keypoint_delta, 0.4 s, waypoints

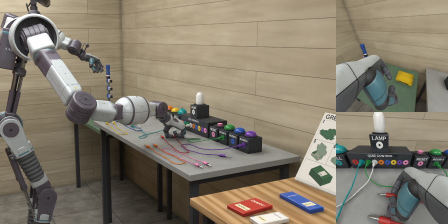R 32 554 2292, -11 88 46, 99 4 17, 1, tips 24 41 133, 27 71 135, 9 54 93. L -490 250 3032, 43 88 -18, -39 0 -92, 10, tips 25 -36 133, 26 -80 136, 8 -54 93. Base. Camera 553, 0 17 98, 100 1 0

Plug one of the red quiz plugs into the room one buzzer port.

R499502500504500501495499499t500509497i501493496m500500493 L501500500t500500500i500500500m500500500 B500500500
